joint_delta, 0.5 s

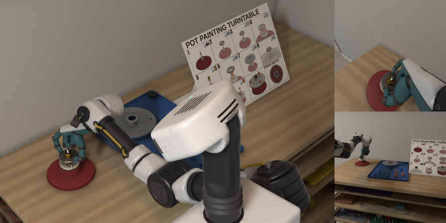R joints 61 -4 53 19 -72 -1, 721 -105 812, -9 34 -94, 98 18 -3, 32, tips 17 15 110, 17 79 109, 6 45 63, -10 43 56, -22 41 51. Torso joints 245. Base. Camera -365 501 1930, 58 -54 -62, -68 -73 0

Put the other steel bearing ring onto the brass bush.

R497500490501514495485t500527490i504475489m500500500r500500500l500500500 B500500500
